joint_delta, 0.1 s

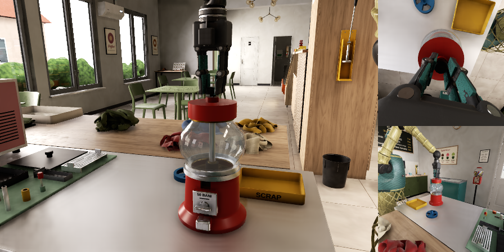R joints 154 -7 4 106 6 -48 129, 711 -136 349, 0 -1 -100, -81 59 -1, 26. Torso joints 684. Base. Camera 903 513 415, -19 -95 -24, -98 20 -2

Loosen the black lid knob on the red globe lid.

R493566554501393501311490 B500500500
